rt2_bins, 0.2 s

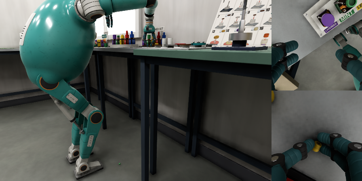R 601 -76 878, 0 0 -100, -66 75 0, 5, tips 0 -12 145, 12 9 145, -12 12 146. L 380 170 1037, 0 0 -100, -64 -77 0, 60, tips 0 40 146, 12 -37 147, -12 -38 147. Base. Camera -270 -1100 883, 56 78 -28, 81 -58 -2

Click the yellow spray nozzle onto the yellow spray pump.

0 120 130 128 128 130 156 255 128 128 128 128 128 128 128 128 128 128 128 128 128 128 128 133 128 128 128 128 128 128 128 128 128 128 128 128
